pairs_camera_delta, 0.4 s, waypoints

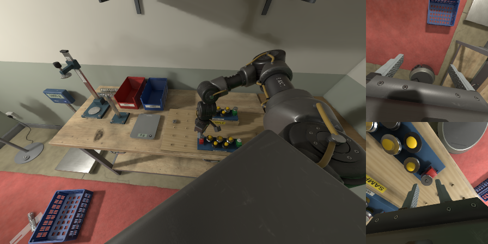R 109 69 720, 1 63 78, -57 64 -51, 41. L -861 409 303, -1 62 78, 9 -78 62, 110. Base. Head -32 52. Camera 701, -1 -63 -78

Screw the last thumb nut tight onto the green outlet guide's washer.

R: position x=-58 y=-42 z=+32 rotation rx=-0.1 ry=-19.0 rz=-23.5 grip=+3 | L: position x=+0 y=+0 z=+0 rotation rx=-0.5 ry=+0.1 rz=-0.5 | base forward=+0 left=+0 turn_left=-0.1
